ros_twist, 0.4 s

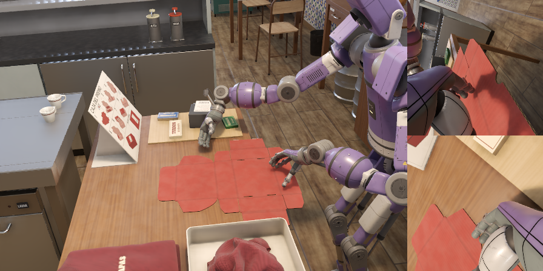R 634 -203 894, 16 97 -18, 50 -23 -84, 58, tips 15 10 125, 21 83 126, 4 83 126, -12 84 122. L 379 33 846, 59 -2 -81, 0 100 -2, 96, tips 15 12 123, 21 -106 124, 4 -107 126, -13 -107 122. Base. Camera 733 1216 1764, -5 -86 -52, -99 10 -6

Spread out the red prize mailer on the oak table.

right_twist: {linear: {x: 0.000, y: 0.000, z: 0.000}, angular: {x: 0.01, y: 0.00, z: 0.00}}
right_gripper: {position: 0.058}
right_thumb: {thumb_x: 0.000, thumb_y: 0.000, thumb_z: 0.000}
right_index: {index_x: 0.000, index_y: 0.000, index_z: 0.000}
right_middle: {middle_x: 0.000, middle_y: 0.000, middle_z: 0.000}
right_ring: {ring_x: 0.000, ring_y: 0.000, ring_z: 0.000}
left_twist: {linear: {x: 0.000, y: 0.000, z: -0.049}, angular: {x: 0.00, y: 0.00, z: 0.00}}
left_gripper: {position: 0.096}
left_thumb: {thumb_x: 0.000, thumb_y: 0.000, thumb_z: 0.000}
left_index: {index_x: 0.000, index_y: 0.000, index_z: 0.000}
left_middle: {middle_x: 0.000, middle_y: 0.000, middle_z: 0.000}
left_ring: {ring_x: 0.000, ring_y: 0.000, ring_z: 0.000}
cmd_vel: {linear: {x: 0.000, y: 0.000}, angular: {z: 0.000}}
